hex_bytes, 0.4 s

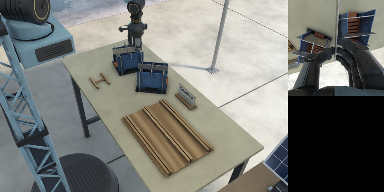R -50 867 1403, -3 99 10, -22 -11 97, 0, tips 0 -12 175, 30 8 177, 0 8 178, -30 8 177. Camera 1940, 0 67 74, 100 0 0

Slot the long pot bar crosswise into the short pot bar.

730CB28F57FC82768AFFF800800800800800800800800800800800800
